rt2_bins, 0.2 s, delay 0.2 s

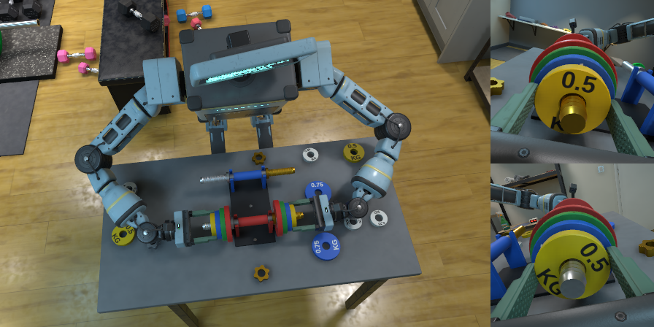R 490 -145 886, 0 100 -1, 100 0 -1, 79. L 494 126 884, 0 -100 -1, -100 0 0, 78. Base. Camera 983 -63 2151, -49 4 -87, 12 99 -2

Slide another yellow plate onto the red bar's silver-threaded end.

0 128 128 128 128 128 128 38 128 128 128 128 128 128 39 128 128 128
